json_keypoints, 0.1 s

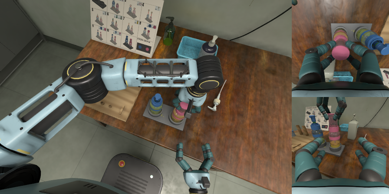R 325 -193 131, 94 33 -7, 33 -94 0, 82, tips 19 -49 131, 19 49 131, -19 49 131, -19 -49 131. L 456 -114 188, 0 0 -100, 1 100 0, 21, tips 19 19 130, 19 -18 130, -19 -17 130, -19 19 130. Base. Camera 211 -41 711, 39 14 -91, 36 -93 1
{"right": {"points": [211.8, -232.5, 139.1, 307.8, -144.5, 131.0, 341.7, -241.0, 130.8], "thumb": [18.6, -49.0, 130.9], "index": [18.6, 49.5, 130.6], "middle": [-18.6, 49.0, 131.2], "ring": [-18.6, -49.4, 130.7]}, "left": {"points": [456.0, -113.5, 308.2, 456.2, -93.2, 188.2, 455.7, -133.9, 188.2], "thumb": [18.9, 19.3, 129.7], "index": [18.6, -17.7, 129.8], "middle": [-18.6, -17.1, 130.0], "ring": [-18.6, 19.0, 129.7]}, "base": [0.0, 0.0, 0.000]}

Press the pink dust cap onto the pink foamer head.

{"right": {"points": [211.9, -232.6, 139.1, 307.8, -144.5, 130.9, 341.8, -241.1, 130.8], "thumb": [18.6, -49.7, 131.0], "index": [18.6, 50.1, 131.4], "middle": [-18.6, 49.7, 131.1], "ring": [-18.6, -49.5, 130.6]}, "left": {"points": [456.1, -113.4, 307.8, 456.4, -90.2, 187.8, 455.8, -136.6, 187.8], "thumb": [18.9, 22.8, 129.6], "index": [18.6, -21.2, 129.8], "middle": [-18.6, -20.6, 130.0], "ring": [-18.6, 22.5, 129.7]}, "base": [0.0, 0.1, 0.000]}
